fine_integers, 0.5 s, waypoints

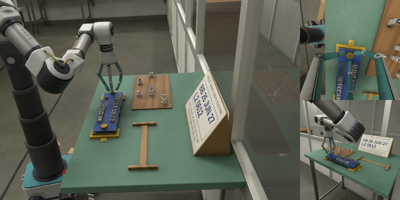R 422 -101 54, 0 0 -100, 82 -57 0, 31, tips 0 -22 199, 19 10 199, -19 11 199. Base. Camera 382 -1311 680, 16 85 -50, 98 -21 -5
42158,-10083,5398,27805,14611,39,3066,0,-2208,19920,1888,1026,19882,-1869,1087,19903,0,0,0

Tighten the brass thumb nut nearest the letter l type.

37558,-29792,6932,25027,18962,-22,3446,0,-2295,19918,2075,1169,19881,-2062,1184,19903,3,5,2
